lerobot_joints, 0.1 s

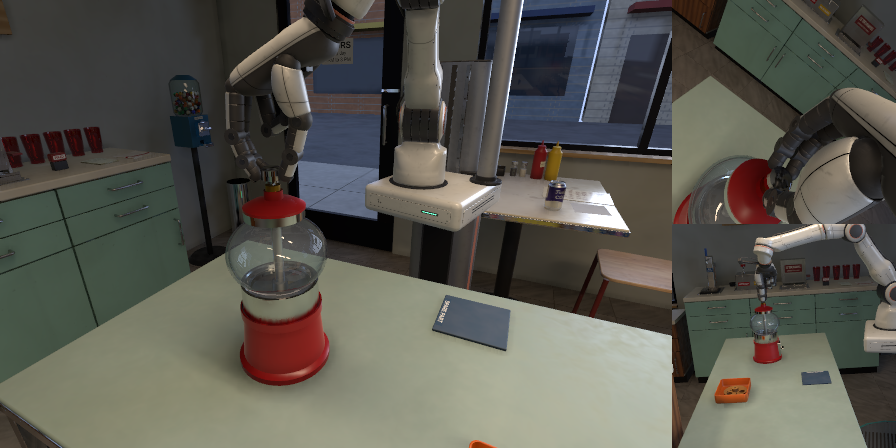R joints -21 27 75 -68 98 70, 690 102 330, 2 0 -100, 31 -95 0, 21, tips 22 46 176, 34 88 177, 8 88 177, -14 61 80, -31 59 72. Torso joints 589. Base. Camera 1019 505 450, -70 -61 -38, -65 76 -1
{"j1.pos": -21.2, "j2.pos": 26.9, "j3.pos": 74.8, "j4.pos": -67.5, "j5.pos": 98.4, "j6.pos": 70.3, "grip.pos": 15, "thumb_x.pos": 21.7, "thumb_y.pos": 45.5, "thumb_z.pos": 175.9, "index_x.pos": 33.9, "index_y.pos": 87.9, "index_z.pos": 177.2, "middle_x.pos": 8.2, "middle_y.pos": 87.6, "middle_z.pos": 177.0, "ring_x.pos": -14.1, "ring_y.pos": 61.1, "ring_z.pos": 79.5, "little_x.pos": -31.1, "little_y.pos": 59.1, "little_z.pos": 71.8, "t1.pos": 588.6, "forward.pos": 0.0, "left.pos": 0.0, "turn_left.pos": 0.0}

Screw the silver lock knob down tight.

{"j1.pos": -21.0, "j2.pos": 35.9, "j3.pos": 60.9, "j4.pos": -75.5, "j5.pos": 120.0, "j6.pos": 70.8, "grip.pos": 5, "thumb_x.pos": 25.1, "thumb_y.pos": 75.7, "thumb_z.pos": 164.9, "index_x.pos": 31.5, "index_y.pos": 74.1, "index_z.pos": 172.3, "middle_x.pos": 7.8, "middle_y.pos": 73.3, "middle_z.pos": 171.0, "ring_x.pos": -14.3, "ring_y.pos": 61.5, "ring_z.pos": 79.4, "little_x.pos": -30.2, "little_y.pos": 58.5, "little_z.pos": 72.7, "t1.pos": 588.7, "forward.pos": 0.0, "left.pos": 0.0, "turn_left.pos": 0.0}
